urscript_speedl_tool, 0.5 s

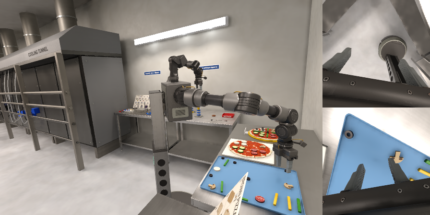R 616 546 811, 0 100 0, 10 0 -100, 54. L 387 212 1763, 0 100 0, 10 0 -100, 110. Base. Camera 624, -2 20 98, 100 8 0

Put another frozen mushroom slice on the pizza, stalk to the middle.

speedl(in_tool([-0.037, 0.103, 0.069, 0.00, 0.00, 0.58]), a=5) # right
rq_move(129) # right
speedl(in_tool([0.000, 0.000, 0.000, 0.00, 0.00, 0.00]), a=5) # left
rq_move(0) # left
set_base([0.000, 0.000, 0.000])
